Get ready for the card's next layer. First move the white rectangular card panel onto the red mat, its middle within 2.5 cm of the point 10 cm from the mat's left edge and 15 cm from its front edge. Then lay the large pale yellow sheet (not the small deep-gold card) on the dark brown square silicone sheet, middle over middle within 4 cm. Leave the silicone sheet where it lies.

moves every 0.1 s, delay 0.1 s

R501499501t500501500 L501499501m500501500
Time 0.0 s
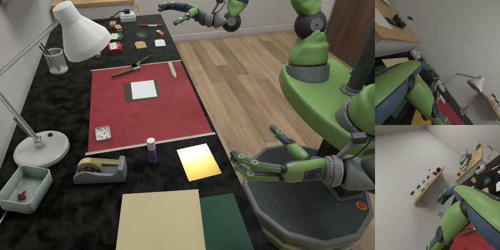C540 R481592525411499454455488588118t515472641i523610644m506610644e578518556 L539611366434505575575497566118t515527641i523390644m506390644e632525352

R498502501501499499500t500506502i500494500m500494500 L497500506499500499500t500495502i500506500m500506500
R493506501503498497500t500511502i500488500m500488500 L491501514497500498500t500489502i500512500m500512500
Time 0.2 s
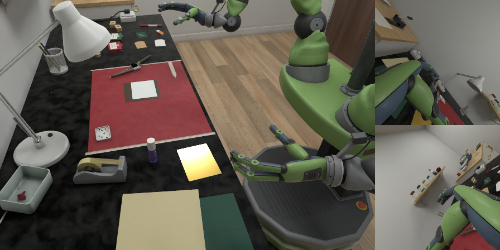C540 R481592525411499454454488588118t515474641i523609644m506609644e578518556 L539611367434505575575496566118t515527641i523391644m506391644e632525352

R486512501506496495500t500511504i500488500m500488500 L482503525494500497500t500489502i500512500m500512500
R480517500509494492500t500512501i500488500m500488500 L475504535492500496500t500491503i500512500m500512500
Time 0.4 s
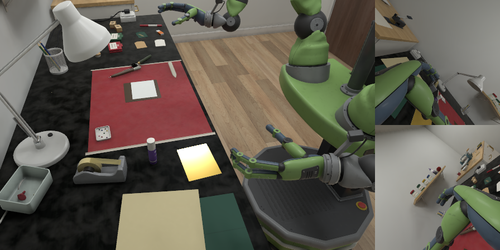C540 R479594525412502453453487587103t515482644i523599644m506600644e577518556 L537612369434508575575497566102t515518643i523401644m506400644e631524353

R475521500512492490500t500510500i500488500m500488500 L467505544490500494500t500491500i500512500m500512500
R470525500514491488500t500506498i500488500m500488500 L462506553488500493500t500491500i500512500m500512500
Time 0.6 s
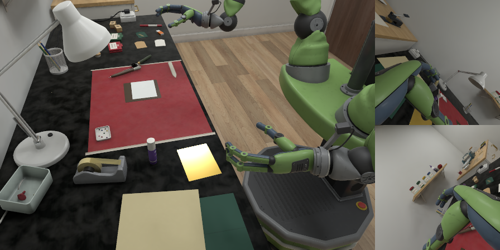C540 R475597524414509450449484584088t515490644i523592644m506593644e576519556 L532613375435513574575498566092t515514645i523407644m506407644e629524354

R467528500515490487500t500505499i500488500m500488500 L457507558487500492500t500494498i500512500m500512500
R466529500516490486500t500506501i500488500m500488500 L455509562486500492500t500494500i500512500m500512500
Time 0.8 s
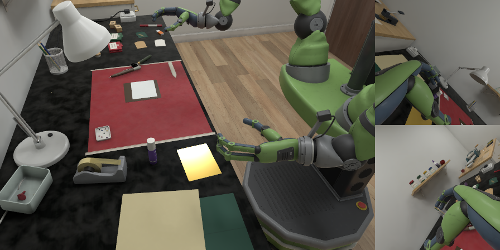C540 R470602524418518446443482580080t515490645i523585644m506585644e574520556 L525614384435521573575500566079t515510646i523415644m506415644e625523357

R466528499516490485500i500495500m500495500 L455509562485500491500t500493499i500505500m500505500
R466528499516490485500t500508499i500495500m500495500 L455509563485500491500t500491499i500505500m500505500
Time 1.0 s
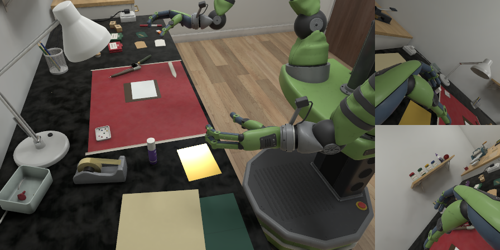C540 R465607524423529444438479575069t515495645i523578644m506579644e572521556 L518616393436529572575501566069t515506644i523421644m506421644e620523360

R471522499514491487500t500506500 L462508554487500492500t500493501
R479516500511493491500t499500500i500499500m500499500 L472506541490500494500i500501500m500501500
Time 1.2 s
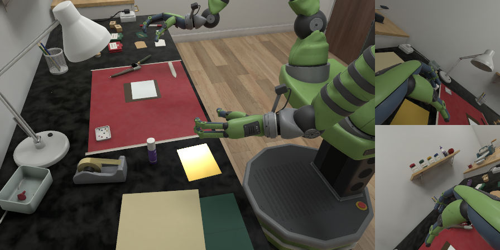C540 R460612523428540443432479570064t515498645i523577644m506578644e570522556 L511618402438538569575503566064t515502645i523423644m506423644e614522364

R487510500507495494500t500506501i500495499m500497499 L482504527493500496500t500494501i500505499m500503499
R492506500505497496500t500503501i500499500m500499500 L488502519495500498500t500498500i500501500m500501500
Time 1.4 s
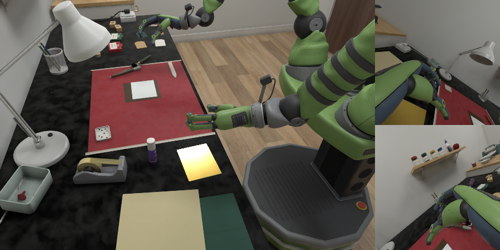C540 R457615523432545442429478567063t515499645i523576644m506577644e569523556 L508620407439542567575504566060t515499645i523424644m506423644e611522367

R493505500504498497500t500504500 L490502516496500498500t500496500e487498517
R493506499504498497500t500502500i500501500m500499500 L490503515497500498500t500494501i500502500m500501500e484494529
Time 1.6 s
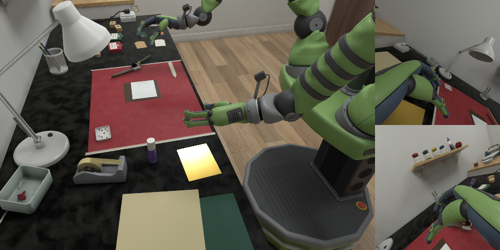C540 R456616523434548442428478565058t515502646i523575644m506576644e568523556 L506620410440544566575504565057t515497645i523425644m506424644e609522368

R493505499504497497500t500509501i499495499m500497499 L490502514497500498500t500498500i500499500m500499500e483490541
R493506499504497496500t500502500i500501500m500501500 L490502515496500498500e482488550
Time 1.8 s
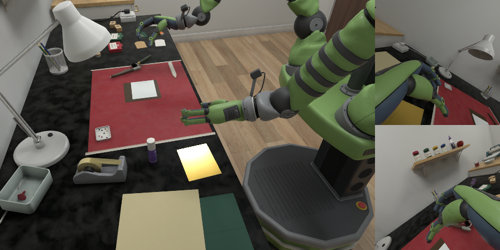C540 R455617523435550443426478564055t515505646i523574643m506575643e567524555 L504621412441546566576504565053t515493646i523426644m506425643e607521374

R493505500504497496500 L489501515496500498500e483488555
R491507500504497496500m500502501 L488502516495500498500e483489562
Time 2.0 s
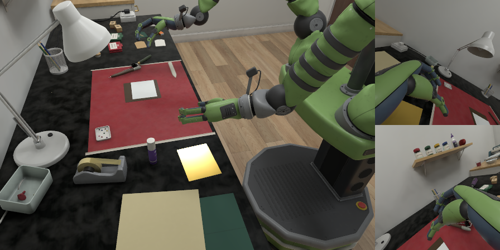C540 R454618523437553443425478562054t515507646i523575644m506576643e567524555 L502622414441548565576505565055t515494646i523424644m506424643e604519382

R490508499505497496500 L487502517495499497500e483492567
R488509499505497496500 L486502519495499497500e485495571
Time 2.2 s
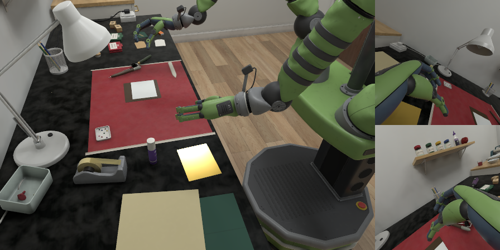C540 R452620523439555443423478560055t515506646i523576644m506577644e566525555 L500622417442551564576505565055t515494646i523424644m506424644e601517391

R488510498505497496500 L486502520495499497500e487498570
R488510498505497496500 L486502520494500497500e489501568
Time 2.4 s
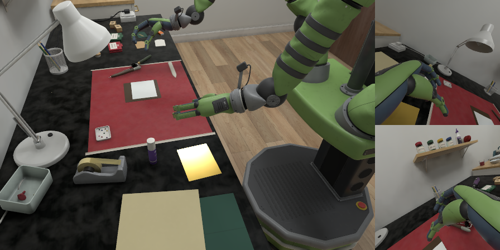C540 R450622523442558443422478558055t515506646i523576644m506576644e564526554 L498623420443553563576505565055t515494646i523424644m506424644e599517402

R487511498506497496500 L485502521494500497500e490505568
R479517498508495493500 L478505529492500496500e489512583
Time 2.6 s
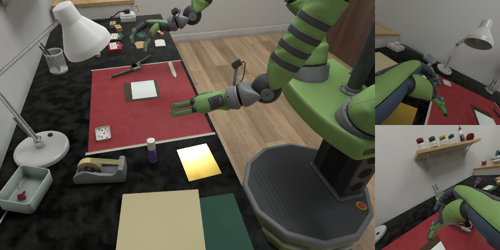C540 R448623523444561444420479557055t515506646i523576644m506576644e562527554 L496624423444556561576506565055t515494646i523424644m506424644e597517412

R470525497511493491500 L470508540490500495500e489522598
R462531497513491489500 L462511551489500495500e490532605
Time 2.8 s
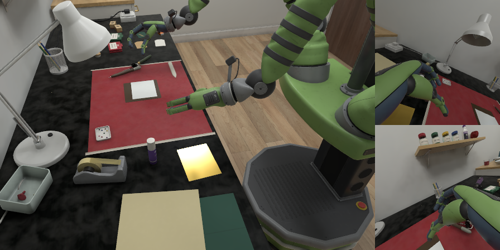C540 R445627522448566445418479553055t515506646i523576644m506576644e559529553 L492625428446560559576506564055t515494646i523424644m506424644e595519426

R459534497515491488500 L457512558488499495500e492539599
R462532496514491488500 L456514561489499494500e493544589
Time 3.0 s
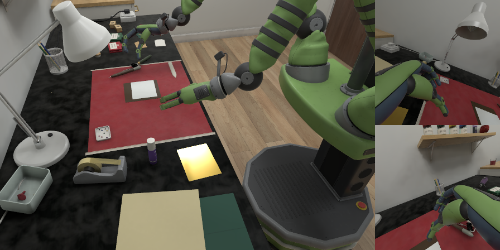C540 R438633522456573448414481547055t515506646i523576644m506576644e554533551 L485628436448565555577508564055t515494646i523424644m506424644e594524441

R467528496513492489500 L455516562489499494500e493549580
R473522497511493491500 L455517561489500494500e492552569
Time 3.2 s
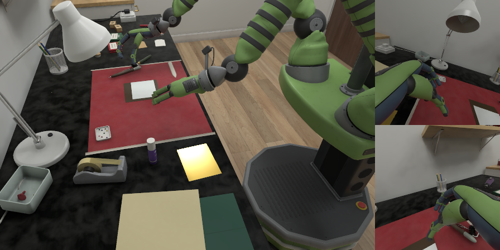C540 R433638522463579452410484541055t515506646i523576644m506576644e549538549 L478630445450570551577509563055t515494646i523424644m506424644e593531454

R479517497509495493500 L455518561488500494500e490551556
R486510498506497495500 L456519560488500494500e485547539
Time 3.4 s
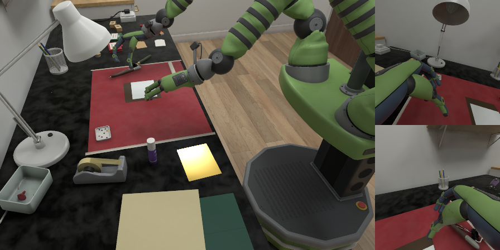C540 R429642522469584455408486537055t515506646i523576644m506576644e545542548 L471634455453575547578510562055t515494646i523424644m506424644e591539463

R493505498 L457520559488500494500e479540520
L460519554489499495500
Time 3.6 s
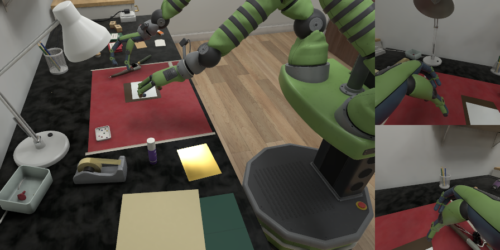C540 R428644522471585457408487536055t515506646i523576644m506576644e544543548 L464637464456580542578511562055t515494646i523424644m506424644e589545468

L464516547490499496500
L471512538492499497500
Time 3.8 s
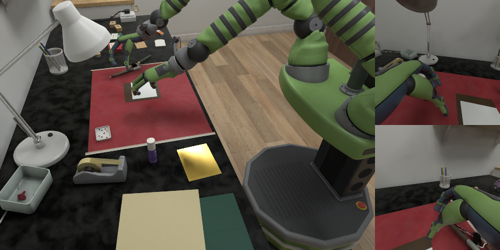C540 R428644522471586457408487536055t515506646i523576644m506576644e544543547 L458641472458583537578512561055t515494646i523424644m506424644e585550467

L477509530494500497500
L485505520496500498500
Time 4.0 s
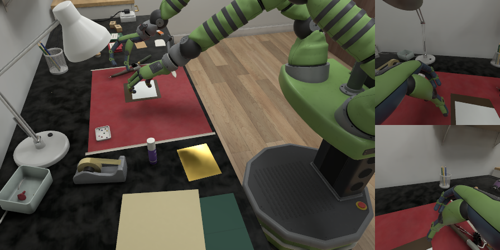C540 R427644521471586457408487536055t515506646i523576644m506576644e544543547 L454643477460585533578513561055t515494646i523424644m506424644e581553465

L492502511
hold
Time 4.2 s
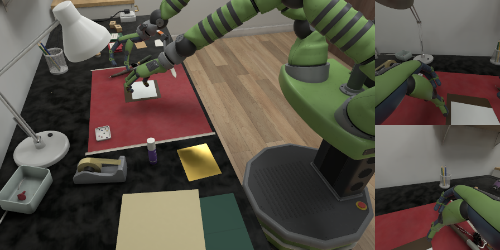C540 R427644521471586457408487536055t515506646i523576644m506576644e544543547 L452643480461586532578513561055t515494646i523424644m506424644e578554464

hold
hold
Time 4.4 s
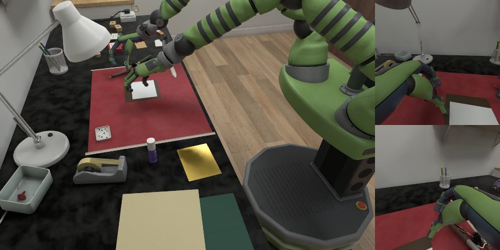C540 R428644521471586457408487536055t515506646i523576644m506576644e544543547 L452644480461586532578513561055t515494646i523424644m506424644e578554464

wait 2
R502498499
R502497499 L502498499
hold
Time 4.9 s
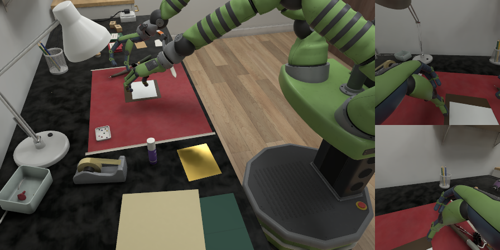C540 R428644521471586457408487536055t515506646i523576644m506576644e544543547 L452644480461586532578513561055t515494646i523424644m506424644e578554464

hold
hold
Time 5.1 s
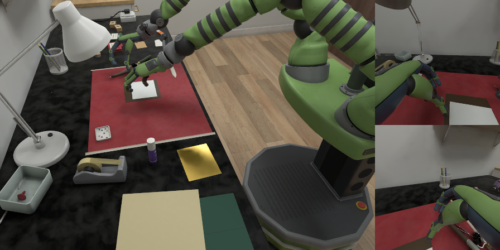C540 R428643521471586457408487536055t515506646i523576644m506576644e544543547 L452643480461586532578513561055t515494646i523424644m506424644e578554464

R500505495 L498507504
R499512491 L495516508
R497521486 L492527513
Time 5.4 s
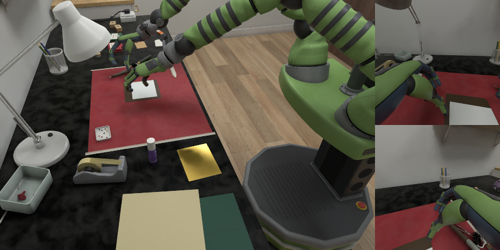C540 R428644521471586457408487536055t515506646i523576644m506576644e543544546 L452644480461586532578513561055t515494646i523424644m506424644e578556464

R495526485 L491533514
R495530485501499501500 L493533513500501500500
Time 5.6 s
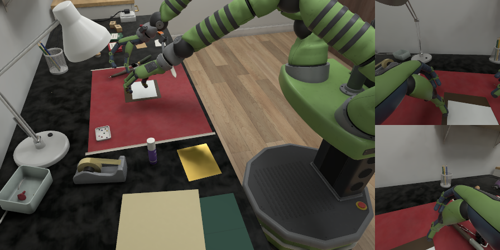C540 R427648519471586457408487536055t515506646i523576644m506576644e541546544 L450649482461586532578513561055t515494646i523424644m506424644e576560465

R496530486 L495531509
R498528490 L498524505
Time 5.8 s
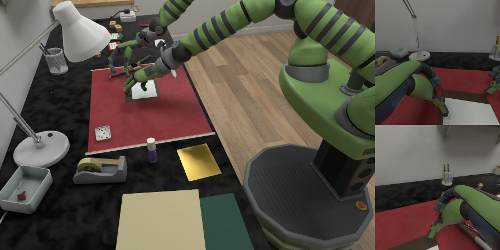C540 R426652517471586457407487535055t515506646i523576644m506576644e539549542 L449654485461587532579513560055t515494646i523424644m506424644e574565466

R499524493500500500500 L500518502
R500518497 L501510500
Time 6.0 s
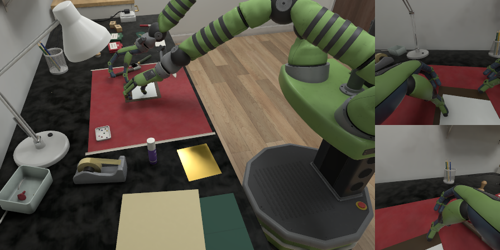C540 R425657515471586457407486535055t515506646i523576644m506576644e537552541 L448658485461587532579513560055t515494646i523424644m506424644e573568467

R500513498
Lt499501500
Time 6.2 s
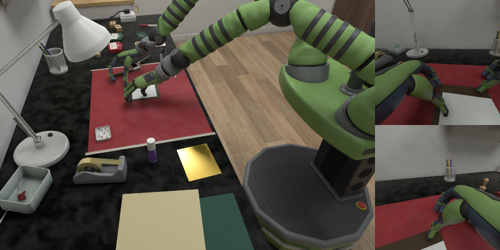C540 R425659515471586457407486535055t516506646i523576644m506576644e536553541 L448659485461586532579513560055t516494646i523424644m506424644e573568467

R501508498t499499500
Rt498499500
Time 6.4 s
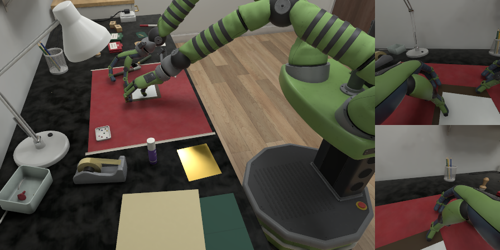C540 R425659515471585457407487535056t517505646i523576644m506576644e536554541 L448659485461586532579513560055t516494646i523424644m506424644e573568467

Lt498502500
Rt497500500
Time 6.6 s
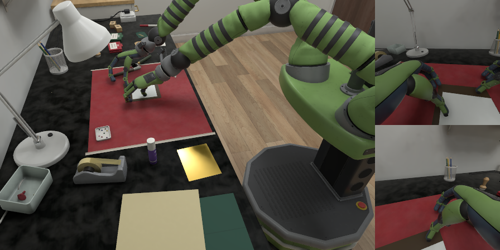C540 R425660515472585457407487535057t517505646i523576644m506576644e536554541 L448659485461586532579513560055t516494646i523424644m506424644e573568467

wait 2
Rt497500500 L503503498
L506503494t497501499
